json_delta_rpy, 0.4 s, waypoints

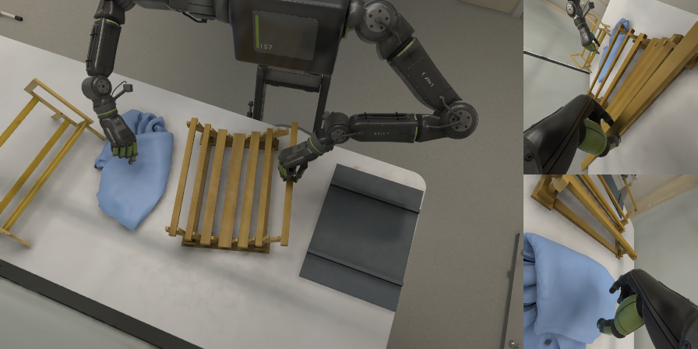R 354 -452 851, 39 -19 -90, 44 90 0, 34, tips 15 13 125, 15 80 125, 6 43 75, -10 40 67, -21 39 60. L 345 74 893, 42 1 -91, -10 99 -3, 7, tips 15 -31 124, 16 -60 125, 7 -45 63, -10 -43 56, -22 -42 51. Base. Camera 889 120 2009, -43 -10 -90, -21 98 -1

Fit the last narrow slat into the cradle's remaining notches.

{"right": {"position": {"x": 0.1, "y": -0.1, "z": -0.2}, "grip": 0.34, "thumb": {"thumb_x": 0.1, "thumb_y": 0.2, "thumb_z": 0.0}, "index": {"index_x": 0.0, "index_y": 0.2, "index_z": 0.0}, "middle": {"middle_x": 0.0, "middle_y": 0.0, "middle_z": 0.3}, "ring": {"ring_x": -0.1, "ring_y": 0.1, "ring_z": -0.7}, "little": {"little_x": -0.1, "little_y": 0.3, "little_z": -0.7}}, "left": {"position": {"x": -8.3, "y": -36.4, "z": -5.9}, "rotation": {"roll": 0.1, "pitch": 0.1, "yaw": 0.7}, "grip": 0.00, "thumb": {"thumb_x": 1.8, "thumb_y": -16.1, "thumb_z": -4.9}, "index": {"index_x": 2.4, "index_y": 15.7, "index_z": -5.7}, "middle": {"middle_x": 0.0, "middle_y": 0.0, "middle_z": -0.1}, "ring": {"ring_x": -0.1, "ring_y": -0.3, "ring_z": -0.2}, "little": {"little_x": 0.6, "little_y": 0.8, "little_z": 0.2}}}
